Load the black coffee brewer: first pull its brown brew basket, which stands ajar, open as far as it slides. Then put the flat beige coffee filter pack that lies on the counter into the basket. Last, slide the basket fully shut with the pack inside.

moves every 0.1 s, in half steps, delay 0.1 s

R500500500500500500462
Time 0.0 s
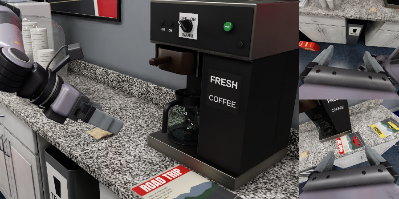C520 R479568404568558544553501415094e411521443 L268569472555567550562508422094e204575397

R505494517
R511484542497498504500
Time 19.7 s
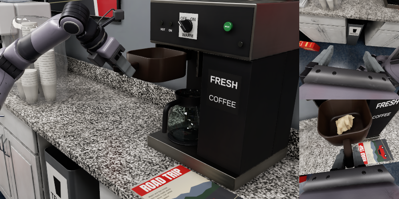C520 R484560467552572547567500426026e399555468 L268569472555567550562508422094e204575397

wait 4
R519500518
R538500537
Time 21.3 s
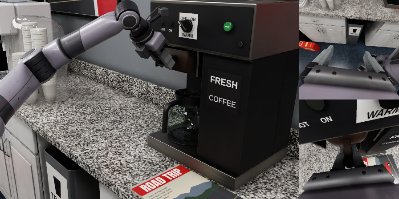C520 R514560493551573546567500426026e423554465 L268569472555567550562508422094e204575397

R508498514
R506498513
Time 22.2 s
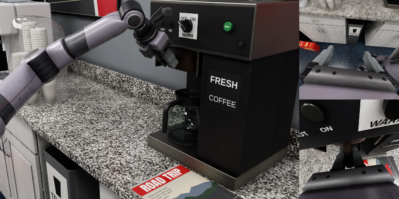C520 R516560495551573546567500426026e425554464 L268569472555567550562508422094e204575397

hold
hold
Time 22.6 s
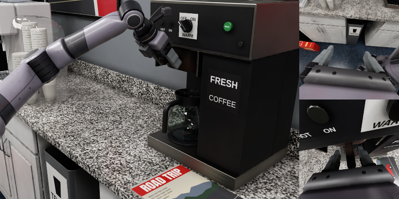C520 R516560496552572547567500426056e425554464 L268569472555567550562508422094e204575397

R484494485
R469488470500500500524
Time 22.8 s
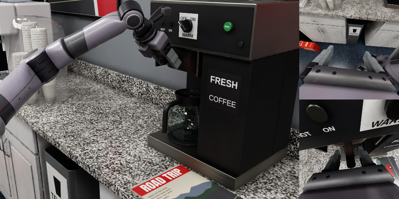C520 R515560495552572547567500426056e424554465 L268569472555567550562508422094e204575397

R451482453
R439476443
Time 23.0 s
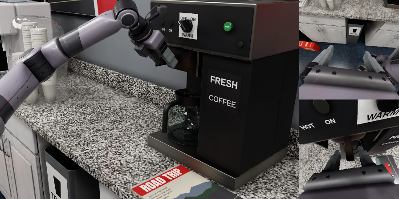C520 R511558491552572547567500426056e421554465 L268569472555567550562508422094e204575397

R433474440
R435472442
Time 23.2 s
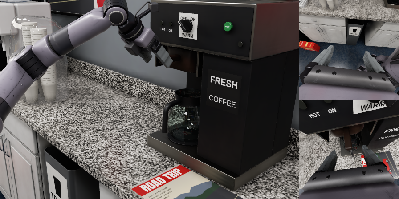C520 R505556485552571547567500426080e416553466 L268569472555567550562508422094e204575397

R449478453
R463484465498500502500
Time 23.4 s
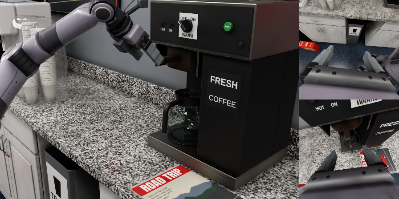C520 R498553479552571547567500426080e411551466 L268569472555567550562508422094e204575397

R481492482
hold
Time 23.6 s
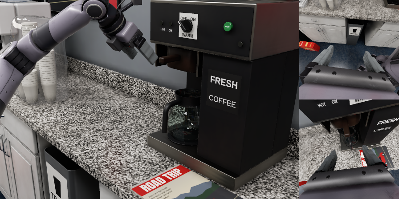C520 R495551476551572547567500426080e408550466 L268569472555567550562508422094e204575397

hold
hold
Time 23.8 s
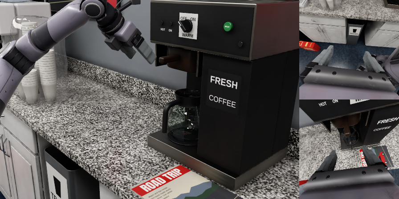C520 R494551476551572547567500426080e408550466 L268569472555567550562508422094e204575397

hold
R500500498
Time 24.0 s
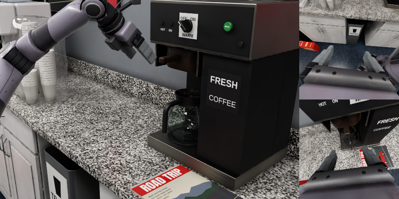C520 R494551476551572547567500426080e408550466 L268569472555567550562508422094e204575397

hold
hold
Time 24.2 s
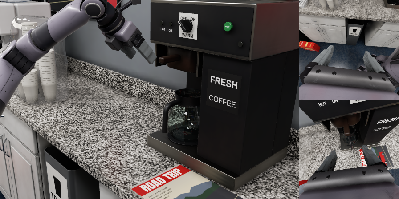C520 R494551476551572547567500426080e408550466 L268569472555567550562508422094e204575397

hold
hold
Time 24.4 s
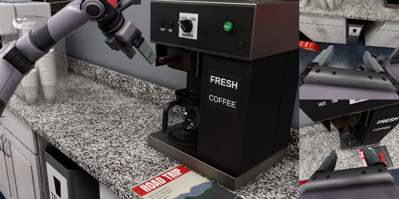C520 R494551476551572547567500426080e408550466 L268569472555567550562508422094e204575397

hold
hold
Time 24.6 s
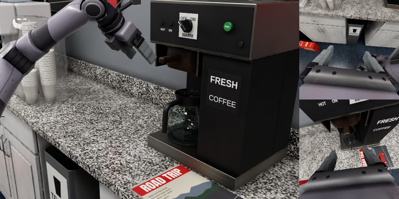C520 R494551476551572547567500426080e408550466 L268569472555567550562508422094e204575397

done
